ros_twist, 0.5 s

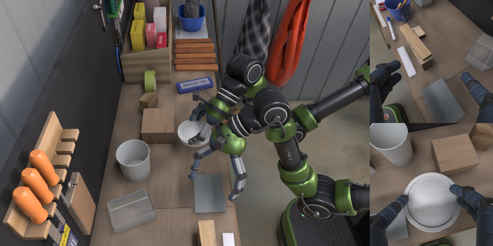R 708 -90 130, 53 -15 -83, -17 -98 7, 75, tips 0 -47 145, 12 38 147, -12 51 147. L 672 121 156, 33 59 -74, 82 -57 -9, 100, tips 0 59 145, 12 -58 147, -12 -58 147. Camera 747 500 779, -1 -69 -73, -100 2 -1

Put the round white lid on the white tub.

right_twist: {linear: {x: 0.158, y: 0.095, z: 0.044}, angular: {x: 0.00, y: 0.00, z: 0.00}}
right_gripper: {position: 0.060}
right_thumb: {thumb_x: 0.000, thumb_y: 0.000, thumb_z: 0.000}
right_index: {index_x: 0.000, index_y: 0.000, index_z: 0.000}
right_middle: {middle_x: 0.000, middle_y: 0.000, middle_z: 0.000}
left_twist: {linear: {x: 0.000, y: 0.000, z: 0.000}, angular: {x: 0.00, y: 0.00, z: 0.00}}
left_gripper: {position: 0.100}
left_thumb: {thumb_x: 0.000, thumb_y: 0.000, thumb_z: 0.000}
left_index: {index_x: 0.000, index_y: 0.000, index_z: 0.000}
left_middle: {middle_x: 0.000, middle_y: 0.000, middle_z: 0.000}
